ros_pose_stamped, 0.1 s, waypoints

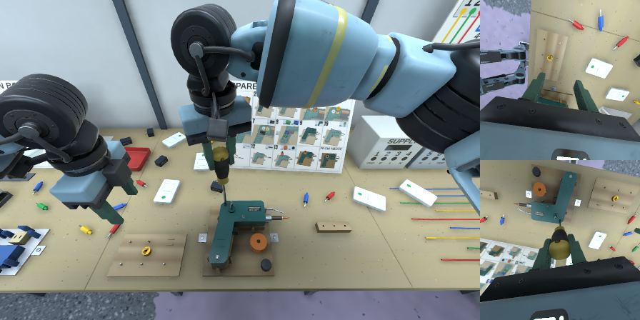R 462 39 236, -1 0 -100, -38 93 0, 31. L 397 236 177, -1 0 -100, 100 0 -1, 57. Base. Head 0 45. Camera 201 0 498, 71 0 -71, 0 -100 0
right_pose: {position: {x: 0.4621, y: 0.0390, z: 0.2356}, orientation: {x: 0.193, y: -0.981, z: 0.001, w: 0.006}}
right_gripper: {position: 0.0309}
left_pose: {position: {x: 0.3969, y: 0.2360, z: 0.1766}, orientation: {x: -0.707, y: -0.707, z: 0.002, w: 0.002}}
left_gripper: {position: 0.0566}
base: {forward: 0.0000, left: 0.0000, turn_left: 0.000}
head: {pan: -0.002, tilt: 0.786}

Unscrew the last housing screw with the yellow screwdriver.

right_pose: {position: {x: 0.4621, y: 0.0390, z: 0.2456}, orientation: {x: 0.093, y: -0.996, z: -0.001, w: 0.002}}
right_gripper: {position: 0.0003}
left_pose: {position: {x: 0.3969, y: 0.2360, z: 0.1768}, orientation: {x: -0.704, y: -0.711, z: 0.002, w: 0.001}}
base: {forward: 0.0003, left: -0.0002, turn_left: 0.001}
head: {pan: -0.001, tilt: 0.784}
